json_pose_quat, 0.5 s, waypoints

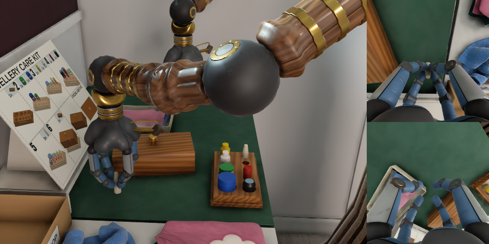R 556 -301 134, 0 0 -100, 9 100 0, 43, tips 0 -31 179, 30 0 179, 0 31 179, -31 0 179. L 708 105 72, 1 0 -100, -71 71 0, 13, tips 0 17 178, 16 0 179, 1 -16 178, -16 0 179. Base. Camera 491 952 652, 5 -90 -44, -100 -5 -1
{"right": {"position": [0.556, -0.301, 0.134], "rotation": [0.001, -0.046, -0.999, 0.000], "gripper": 0.043, "thumb": [0.000, -0.031, 0.179], "index": [0.030, 0.000, 0.179], "middle": [0.000, 0.031, 0.179], "ring": [-0.031, 0.000, 0.179]}, "left": {"position": [0.708, 0.105, 0.072], "rotation": [0.002, -0.383, 0.924, -0.001], "gripper": 0.013, "thumb": [0.000, 0.017, 0.178], "index": [0.016, 0.000, 0.179], "middle": [0.001, -0.016, 0.178], "ring": [-0.016, 0.000, 0.179]}, "base": [0.000, 0.000, 0.000]}

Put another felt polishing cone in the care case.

{"right": {"position": [0.556, -0.300, 0.134], "middle": [0.000, 0.032, 0.179]}, "left": {"position": [0.651, 0.087, 0.120], "rotation": [0.002, -0.379, 0.925, 0.000], "gripper": 0.000, "thumb": [0.000, 0.006, 0.173], "index": [-0.001, 0.000, 0.169], "middle": [0.000, 0.000, 0.169], "ring": [0.001, 0.000, 0.169]}}
